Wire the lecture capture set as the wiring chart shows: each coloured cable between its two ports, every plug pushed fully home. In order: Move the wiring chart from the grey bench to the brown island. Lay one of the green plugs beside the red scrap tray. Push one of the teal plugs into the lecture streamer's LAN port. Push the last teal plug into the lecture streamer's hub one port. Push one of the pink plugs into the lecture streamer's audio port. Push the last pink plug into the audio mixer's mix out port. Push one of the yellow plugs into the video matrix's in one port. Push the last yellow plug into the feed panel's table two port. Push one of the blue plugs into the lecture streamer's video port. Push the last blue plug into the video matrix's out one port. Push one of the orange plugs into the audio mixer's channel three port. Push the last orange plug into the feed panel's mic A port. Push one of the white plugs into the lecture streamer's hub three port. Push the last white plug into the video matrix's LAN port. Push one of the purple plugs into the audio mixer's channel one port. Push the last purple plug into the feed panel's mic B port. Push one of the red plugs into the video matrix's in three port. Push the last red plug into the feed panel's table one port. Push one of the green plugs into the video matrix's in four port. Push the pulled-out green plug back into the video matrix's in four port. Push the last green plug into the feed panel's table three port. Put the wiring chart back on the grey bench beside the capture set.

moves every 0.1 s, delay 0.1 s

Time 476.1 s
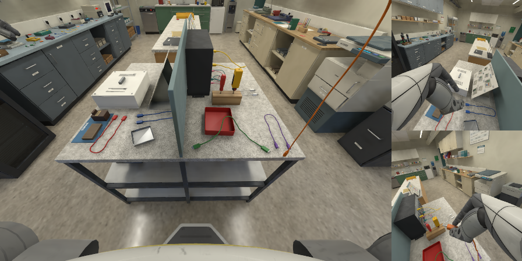C548 R585497340453574548572500570002t516535635i518558636m507548567r489547560e645503245 L397517343553576536556500417012t515469634i516430635m507453580r489456571e351519233 E500548

Rt506516495
Rt506516495
Rt506516495
Rt506516495
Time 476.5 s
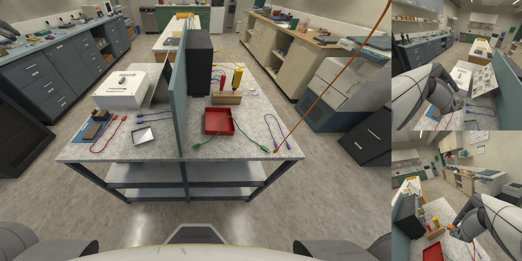C548 R585497340453574548572500570002t516535635i518558636m507548567r489547560e645503245 L397517343553576536556500417012t515469634i516430635m507453580r489456571e351519233 E500548

Rt505516495
Rt505516495
Rt505516495
Rt505516495
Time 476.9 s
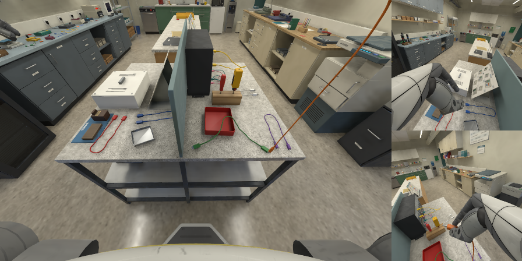C548 R585497340453574548572500570002t516535635i518558636m507548567r489547560e645503245 L397517343553576536556500417012t515469634i516430635m507453580r489456571e351519233 E500548

Rt505516495
Rt505516495
Rt505516495
Rt505516495
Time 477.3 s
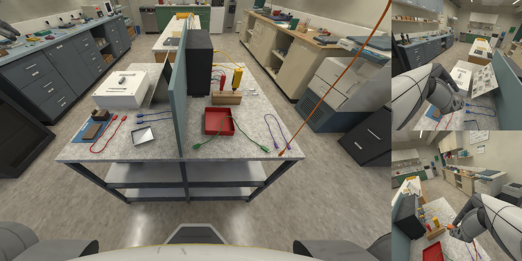C548 R585497340453574548572500570002t516535635i518558636m507548567r489547560e645503245 L397517343553576536556500417012t515469634i516430635m507453580r489456571e351519233 E500548

Rt505516495
Rt505516495
Rt505516495
Rt505516495
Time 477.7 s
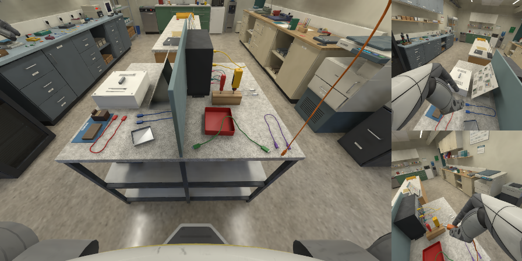C548 R585497340453574548572500570002t516535635i518558636m507548567r489547560e645503245 L397517343553576536556500417012t515469634i516430635m507453580r489456571e351519233 E500548

Rt505516495
Rt505516495 Lt500501500i500499500
Rt505516495 L493500505500499500500t500504500i500496500
Rt505516495 L483502516500496500500t499505500i500495500
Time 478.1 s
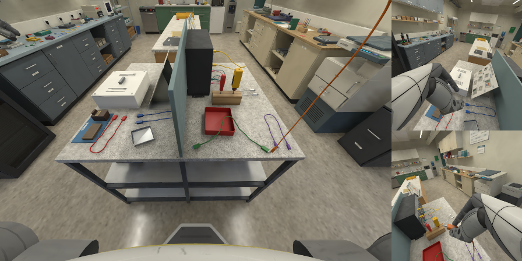C548 R585497340453574548572500570002t516535635i518558636m507548567r489547560e645503246 L396517343553576536556500417012t515470634i517429635m507453580r489456571e351519233 E500548

Rt505516495 L476514526498488501500
Rt505516495 L476531533497476502500
Rt505516495 L482544535496468502500
Rt505516495 L490551534496465502500
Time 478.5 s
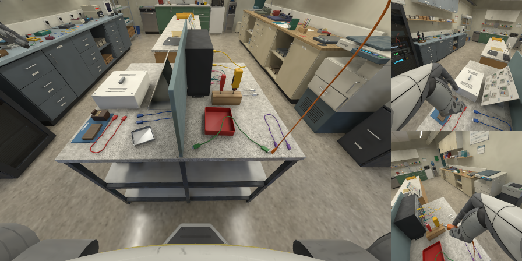C548 R585497341453574548572500570002t516535635i518558636m507548567r489547560e645503246 L387526356543578545574498432019t515474634i517425635m507453580r489456571e352517239 E500548

Rt505516495 L500555532496464501500
Rt505516495 L509557530496464501500
Rt505516495 L518557528495464501500e520491579
Rt505516495 L525557525495464500500e529494586
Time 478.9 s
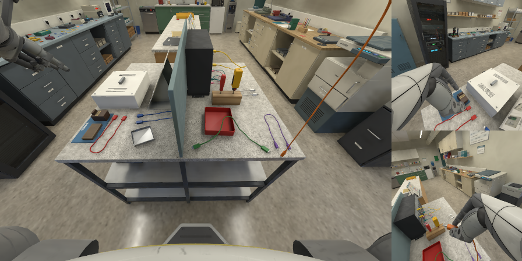C548 R585497340453574548572500570002t516535635i518558636m507548567r489547560e645503246 L386549369518582555597495476019t514474634i517425635m507453580r489456571e354514259 E500548

Rt505516495 L532556521495464499500
Rt505516495 L537555517495464499500
Rt505516495 L542553515496464498500
Rt505516495 L545552512496465497500e558516575
